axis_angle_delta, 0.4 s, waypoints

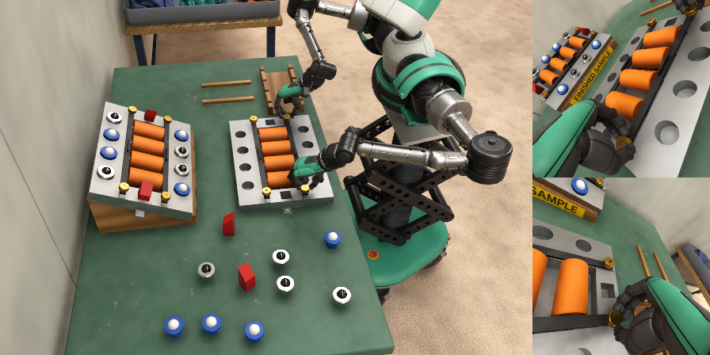R 431 -11 53, 1 -1 -100, 86 -52 1, 14, tips 9 34 122, 24 65 125, 5 59 123, -10 43 56, -22 42 51. L 427 330 53, 1 0 -100, -85 53 -1, 15, tips 22 -34 123, 23 -61 124, 5 -66 125, -10 -43 56, -22 -42 51. Base. Camera 657 1311 1061, -8 -71 -70, -99 12 0

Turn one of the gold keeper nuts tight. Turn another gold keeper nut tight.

right position: 0.1 0.1 0.1; rotation: 0.48 0.53 -0.70 0.1; gripper: 2.2; thumb: 0.0 -0.3 0.0; index: 0.0 0.4 0.0; middle: 0.0 0.3 0.0; ring: 0.0 0.0 0.0; little: 0.0 0.0 0.0
left position: 0.1 0.2 0.0; rotation: 0.79 0.08 0.61 0.2; gripper: 1.8; thumb: 0.0 0.2 0.0; index: 0.0 -0.2 0.0; middle: 0.0 -0.1 0.0; ring: 0.0 0.1 0.0; little: 0.0 0.0 0.0
base: 0.0 0.0 0.0
